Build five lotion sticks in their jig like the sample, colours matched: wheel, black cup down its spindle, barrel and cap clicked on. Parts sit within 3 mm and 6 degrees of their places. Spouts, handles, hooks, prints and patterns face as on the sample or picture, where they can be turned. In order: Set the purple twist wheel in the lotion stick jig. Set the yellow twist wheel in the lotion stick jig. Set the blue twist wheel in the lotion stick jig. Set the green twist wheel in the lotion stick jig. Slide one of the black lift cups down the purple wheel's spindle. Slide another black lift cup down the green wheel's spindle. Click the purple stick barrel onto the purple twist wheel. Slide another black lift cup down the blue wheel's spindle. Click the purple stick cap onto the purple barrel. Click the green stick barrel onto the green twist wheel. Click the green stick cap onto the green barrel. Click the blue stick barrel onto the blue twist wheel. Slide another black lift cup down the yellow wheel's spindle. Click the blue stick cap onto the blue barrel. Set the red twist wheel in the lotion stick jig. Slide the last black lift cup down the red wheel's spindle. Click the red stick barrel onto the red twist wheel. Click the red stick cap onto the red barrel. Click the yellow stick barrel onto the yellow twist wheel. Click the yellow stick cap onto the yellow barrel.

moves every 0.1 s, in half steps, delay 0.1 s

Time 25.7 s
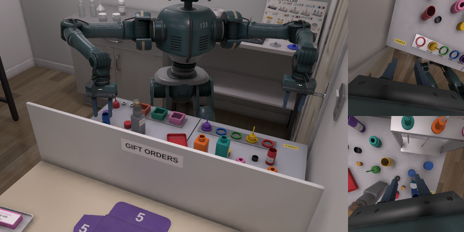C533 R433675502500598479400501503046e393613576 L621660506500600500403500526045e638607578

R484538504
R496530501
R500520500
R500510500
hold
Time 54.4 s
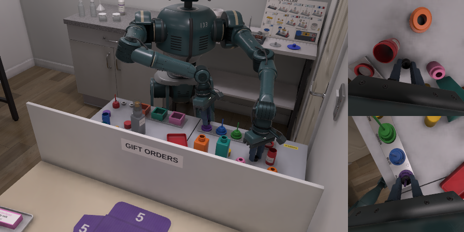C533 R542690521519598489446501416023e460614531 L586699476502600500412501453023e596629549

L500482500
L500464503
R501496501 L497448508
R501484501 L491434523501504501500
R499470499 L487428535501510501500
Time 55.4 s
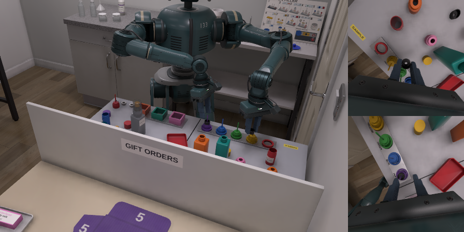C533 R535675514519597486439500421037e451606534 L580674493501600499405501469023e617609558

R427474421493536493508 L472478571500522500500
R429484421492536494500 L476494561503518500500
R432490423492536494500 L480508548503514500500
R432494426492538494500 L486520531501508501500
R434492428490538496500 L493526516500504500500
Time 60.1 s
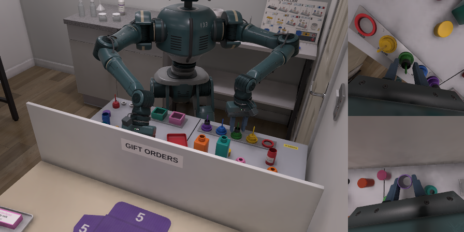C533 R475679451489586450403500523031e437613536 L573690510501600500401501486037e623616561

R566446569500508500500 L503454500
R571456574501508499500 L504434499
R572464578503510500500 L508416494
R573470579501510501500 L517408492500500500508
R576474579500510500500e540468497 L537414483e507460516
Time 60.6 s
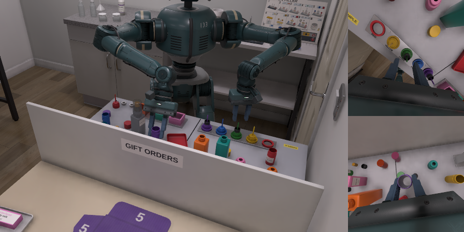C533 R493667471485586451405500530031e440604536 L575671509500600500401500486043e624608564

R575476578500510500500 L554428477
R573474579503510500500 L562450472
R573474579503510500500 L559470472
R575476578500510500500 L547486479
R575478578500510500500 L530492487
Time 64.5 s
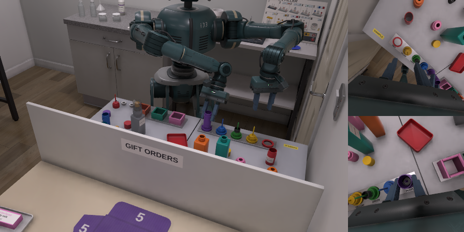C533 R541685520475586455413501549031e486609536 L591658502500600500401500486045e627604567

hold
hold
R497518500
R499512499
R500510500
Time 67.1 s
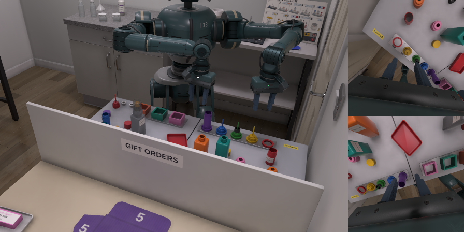C533 R528660513501600499413501549046e455605533 L591659501500600500401500486045e627604567

hold
R500502500500502500500
hold
R500500500500500500500
hold
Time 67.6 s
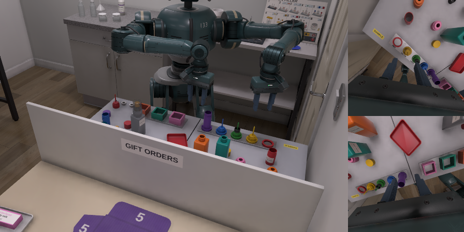C533 R528660513501600500413500549046e455606533 L591659501500600500401500486045e627604567

B500502494
B501506485
B501511474
B502515464
B503519454
B503522444
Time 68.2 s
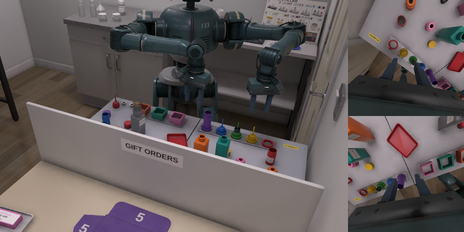C533 R523660513501600500417501556046e452605540 L585659496500600500400500495045e626604555

B504525437
B505528431
B505530426
B505531422
B505531420
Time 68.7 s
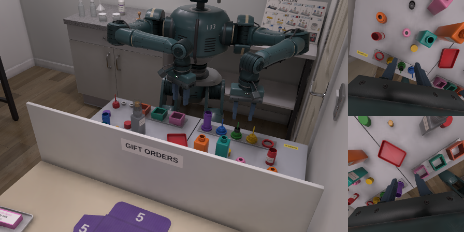C533 R508660514501600500434501575046e446605559 L564659481500600500402500520045e618604528

B506532420
B506532421
B505530424
B505528428
B504527433
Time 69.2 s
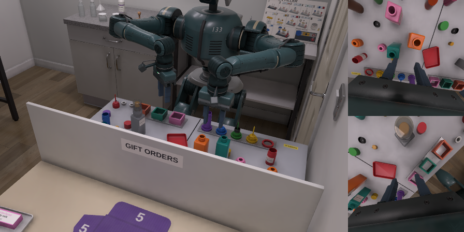C533 R492660519501600500459501591046e446606581 L536659472500600500412500547045e602604502

B504525439
B503521448
B503517456
B502513466
B501509477
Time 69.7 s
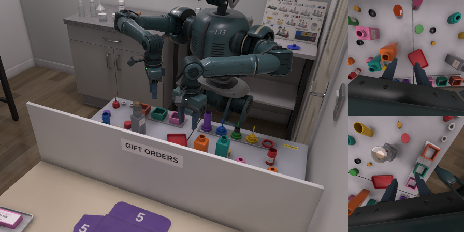C533 R482660526501600500478501598046e449606594 L516659471500600500423501564045e587604487

B500505488
hold
hold
hold
hold
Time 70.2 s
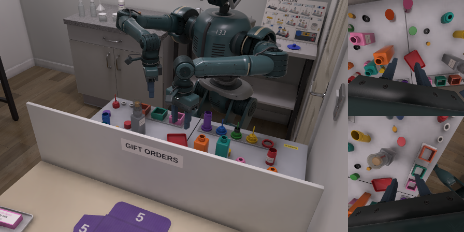C533 R481660527501600500481501598046e449605595 L513659471500600500425500566045e586604486

R490502504500498500500 L503494494500506500500
R477506508499494501500 L507490487501514499500
R455512514499488504500 L513492476503530497500
R436518518499480507503 L516498468503548497500
R422522524497474508500 L520502460501560496500
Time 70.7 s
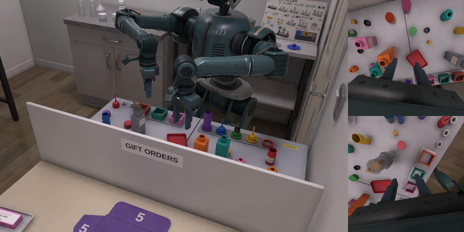C533 R474662529499600499475501597047e446607600 L515657468501600501437500578045e586604486

R415522525497468508500 L521504459503566494492
R414522527496466510500 L520506460501570493500
R415524525496466510500 L520508460500572494500
R415526525494468511500 L518508462500570494500
R417530524493468510500 L518508462500570494500
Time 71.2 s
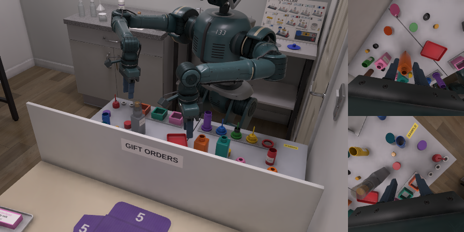C533 R452668536491599494447501585049e439611614 L520659457507600500495500600037e585607486

R417540524494468508500 L518508462499570493500
R419548524494470508500 L518508462497570494500
R435554520494478506500 L518510462497572494500
R452556514496486504500 L517510463497572494500
R472552508497492503500 L516510462496570496500e510498499
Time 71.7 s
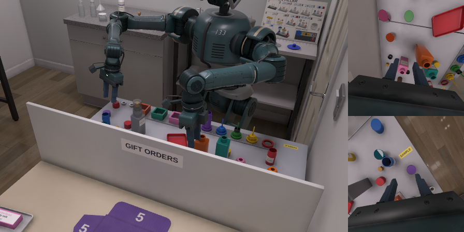C533 R432680543487598485428501569049e436618625 L525661447511599493556500583037e586608485

R484544504 L516510459496570496500
R494532500 L517510460493570496500
R499522499500500500500 L516516462493570496500
R501514499 L514520460494570497500
R501508501 L516524459494570500500
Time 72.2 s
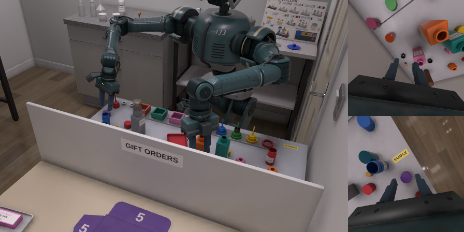C533 R428690543486598484426500567049e436622626 L529665436507598483595499531037e590610484

L517534458494570500500
R500500500 L517546458494568500500
L513562459494560500500
L513574465494550500500
L509570477496532501500
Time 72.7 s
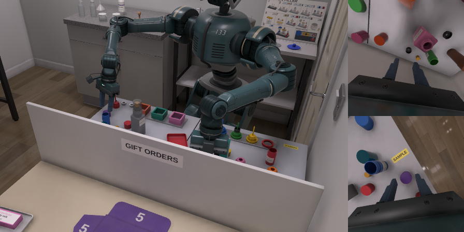C533 R428690544486598484426500568049e436622626 L534677425495597478596499473037e595618483

L504558490499514501500
L501542496
L500530500
L500518500
L500510500
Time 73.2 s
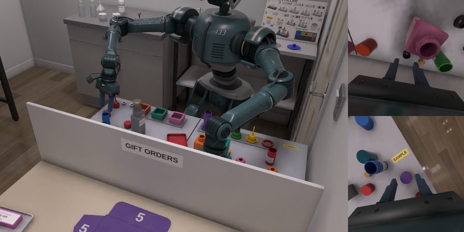C533 R428690544486598484426500568049e436622626 L535689423492597478593499463037e595622483

hold
L499502501
hold
hold
L500510500
L500520500
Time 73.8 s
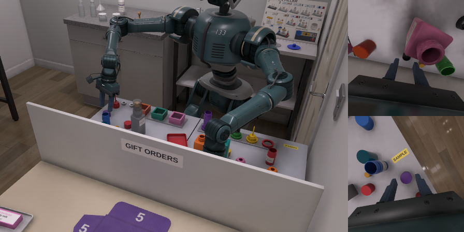C533 R429690544486598484426500567049e436622626 L535691423492597477593499463037e595623483

L500530500
L500532500
L500526500
L500516500
L500508500
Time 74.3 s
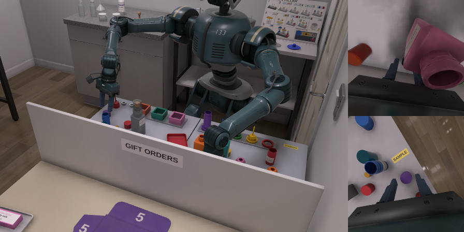C533 R429690544486598484426500567049e436622626 L535698423492597478593499463037e593627484

hold
hold
L500500500500500500478
hold
hold
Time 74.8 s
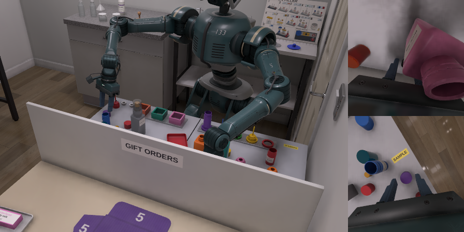C533 R429690544486598484426500568049e436622626 L535698423492597477593499463029e593627484

hold
hold
hold
hold
L500500500500500500490
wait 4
L500488500
L500472503
L501448504
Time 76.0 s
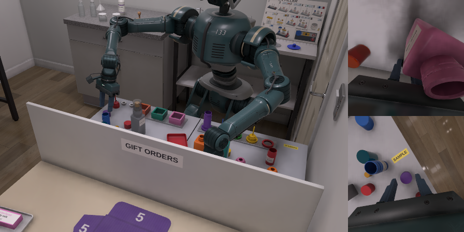C533 R429690544486598484426500568049e436622626 L535698423492597478593499463023e593626484

Re499500501 L503428508e518460499
L506412520500496500500
L508406534500492500500
L513410550500486500500
L517420565501480499500
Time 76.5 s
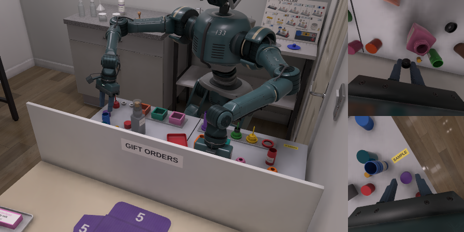C533 R429690544486598484426500567049e436622626 L536676429492597477594499467023e603614484

L522436579501476499500
L524450589500472500500
L525462596500466500500
L525472599503464500500
L525482599503464500500
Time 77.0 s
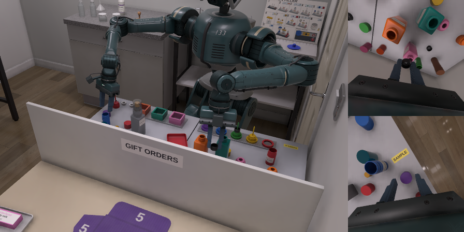C533 R429690544486598484426500568049e436622626 L542661452498597475600500492023e615609487

L525486599501462499500e523484509
L525488599501462499500
L525488599503462500500
L524488600503464500500
L525488602503464500500
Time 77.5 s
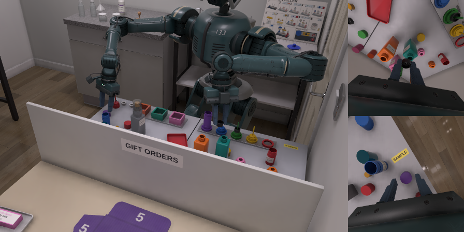C533 R429690544486598484426500568049e436622626 L548657478506597476597500526023e619606488

L525494605501464499500
L525504605501464499500
L525520602503466500500e482488499
L522538596503470500500
L517554576503478500500
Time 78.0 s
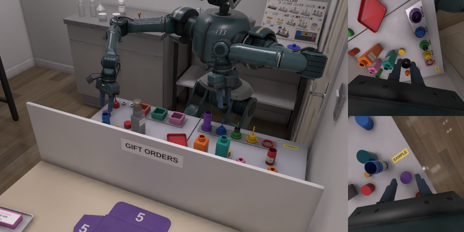C533 R429690544486598484426500567049e436622626 L555658505513597479584501555023e616604488

L511564551501486499500
L506562528
L503552514501498501500
L500538506
L500526503
